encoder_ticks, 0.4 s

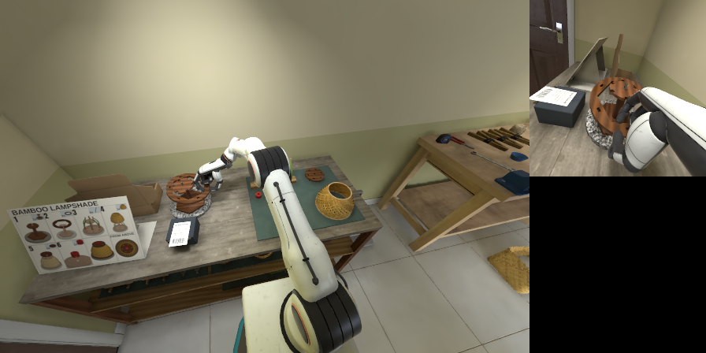R joints -11 57 65 32 78 -105, 677 316 105, -31 21 -93, 30 95 12, 6, tips 24 53 151, 28 95 161, 9 64 89, -14 61 79, -31 60 72. Torso joints 577. Base. Camera 21 142 826, 69 -14 -71, -19 -98 0
1925,2698,2783,2418,2931,853,6,24,53,151,28,95,161,9,64,89,-14,61,79,-31,60,72,577,0,0,2048

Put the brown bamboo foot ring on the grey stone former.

1898,2727,2782,2376,2864,906,0,26,60,148,30,64,145,9,64,89,-14,61,79,-31,60,72,576,0,-1,2046
